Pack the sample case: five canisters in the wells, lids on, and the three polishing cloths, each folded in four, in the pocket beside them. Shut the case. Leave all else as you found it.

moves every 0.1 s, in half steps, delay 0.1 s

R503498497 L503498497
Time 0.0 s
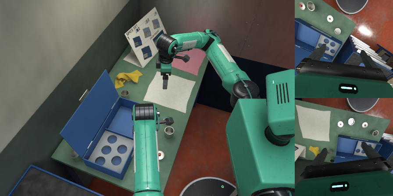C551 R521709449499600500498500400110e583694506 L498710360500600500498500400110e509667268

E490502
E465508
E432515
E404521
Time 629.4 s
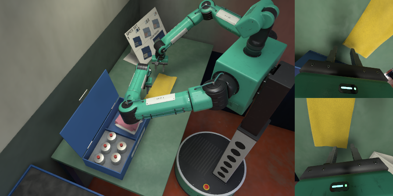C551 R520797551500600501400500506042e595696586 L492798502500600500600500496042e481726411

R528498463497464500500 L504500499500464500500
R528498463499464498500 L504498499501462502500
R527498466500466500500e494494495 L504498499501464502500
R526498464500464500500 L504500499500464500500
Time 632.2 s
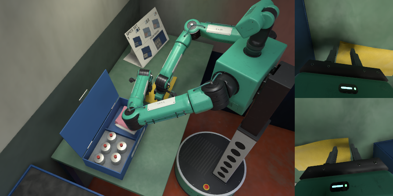C551 R520808488498600505459503409042e570709552 L496808501503600502541497591042e485736409

hold
hold
hold
hold
R503504500 L503502500
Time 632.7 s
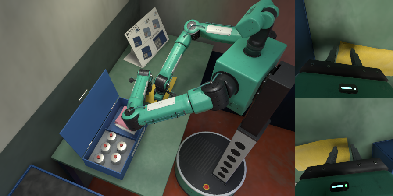C551 R520808487498600505459503409042e569709552 L496808501503600502541497591042e485736409

R503508500 L504508499
R504514499e503520500 L503514498
R506518501e506534501 L503518498
R506518501e507532503 L503516498
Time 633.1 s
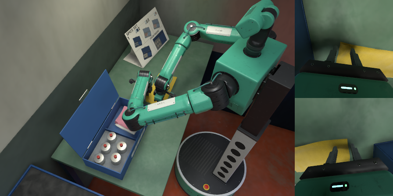C551 R520811487498600505459504409042e570711551 L496811500503600502541497591042e485737409

R503516500e506528501 L503514500
R503512500e504524499 L503512500
R503508500 L502508499
R503506500 L502508499
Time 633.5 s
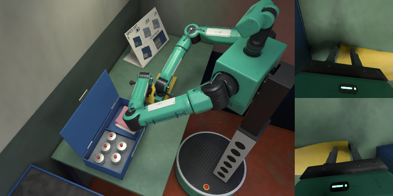C551 R520814487498600505459504409042e571717552 L496814500503600502541497591042e486738409

R503508498 L503508500
R503506498 L503506500
R504508499
L502508499
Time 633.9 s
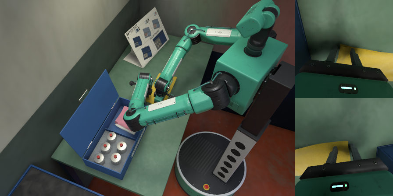C551 R520815487498600505459503409041e571717552 L496815500503600502541497591042e486738409

hold
hold
R504508502502500499497 L503508500500500500496
R504508502502500499493 L504508502500500500492
R506508505503500498500 L505508504
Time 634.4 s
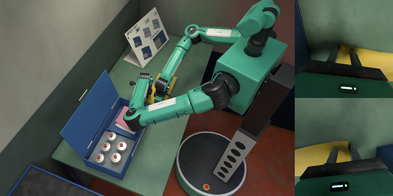C551 R520815487498600504459502409040e571718552 L496815500503600503541497591039e486738409

R507508510503500498494 L506508505499500498494
R508508511 L506508505500500497500
R509508513504500499494 L505508504502500499497
R509508513 L506508505
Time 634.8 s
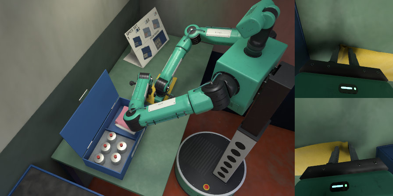C551 R520815487498600504459503409026e571718552 L496815501503600503540495591027e486739410

R509508513503500498495 L507508507500500500494
L509508509
R508508511 L506508505
R508508511
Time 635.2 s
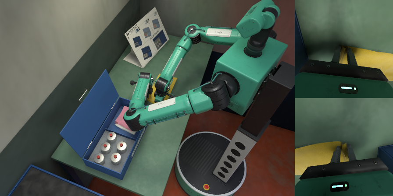C551 R520815488498600505459504409022e571717553 L497815502503600504541495591021e486739410

hold
L503508500499500498500
R506508508
hold
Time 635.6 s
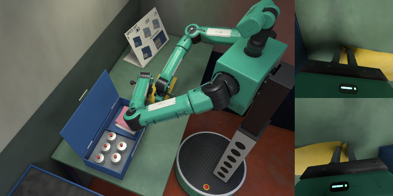C551 R521815488498600505459504409022e572717553 L497815502504600504541495591021e486739411

R501498502500500500500 L501498502500500500500
hold
R503500500
hold
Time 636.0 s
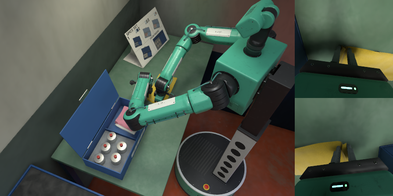C551 R520815489499600504459503409021e572717553 L497815503504600504541495591021e486739411

L503500498
hold
hold
R503500500500500500497 L503500500500500500497
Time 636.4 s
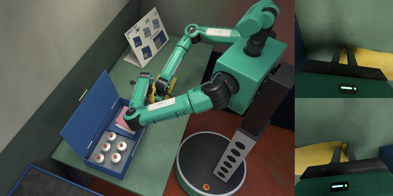C551 R521815489499600505459504409021e572717553 L497815502504600504541495591021e486739410

R503502505502500499497 L504502499500500500506
R506502508503500500495 L507506500500500500504
R507504510503500500500 L507506500
R506504508502500499493 L506506501500500500490
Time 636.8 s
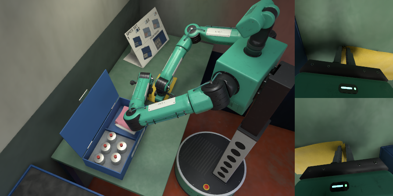C551 R521815489499600506459505409013e571717553 L497815503504600505540494591014e486739410

R506504508502500499493 L505506504502500499493
R505504507 L506506505502500499495
R506504508 L506506505
R506504508502500499500 L506506505
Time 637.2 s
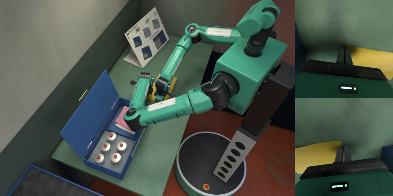C551 R521815490499600507459506409004e572717553 L498815503504600506540493591003e486740410

R505502507
L504504502
hold
R502500503 L504502502
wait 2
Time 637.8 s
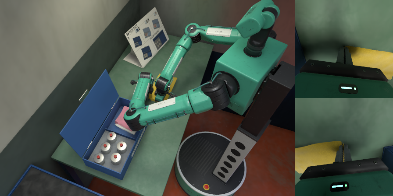C551 R522815491500600508459507409004e572716554 L498815504504600506540493591003e486740411

hold
R504494502501498502500 L504498502
R505490504 L505492504
R505482507500498500500 L505484507500498500500
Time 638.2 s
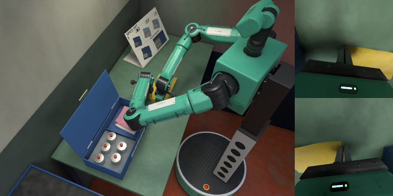C551 R522814492499600508459507409004e572716554 L498814504504600506540493591003e486740411

R506476508 L506476508
R510472510498498501500 L509472513498498501500
R512468516497498502500 L512468516497500502500
R513464522494500502500 L512466521495500503500
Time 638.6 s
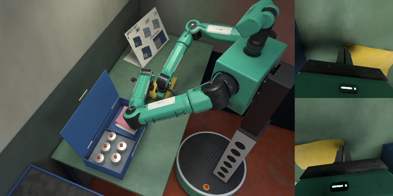C551 R523810493499600508461507408004e573713557 L499810506504600505539493592003e486739412

R515464524494500502500 L512464524494500502500
R515464524494500502500 L513464522494500502500
R515466524494500502500 L513464522494500502500
R517468527494500502500 L514466527494500502500
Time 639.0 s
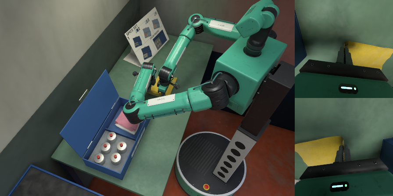C551 R525801499497600503461501408004e577707565 L501802511502600501539498592003e485737419

R519470533494500502500 L518470532492500503500
R521474539492500503500 L521472539493500505500
R523476543492500503500 L521474544492500506500
R524476544492500503500 L522476545491500504500
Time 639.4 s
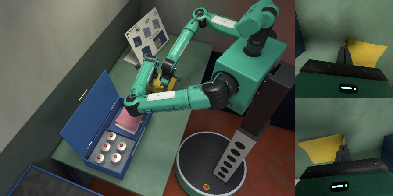C551 R529796507495600498461496408004e584703574 L505796518500600496539504592003e485735429

R523478543492500503500 L520478542492500503500
R520482535492500503500 L516482533495500503500
R515486524 L512486524495500503500
R508492511497500500500 L507492510
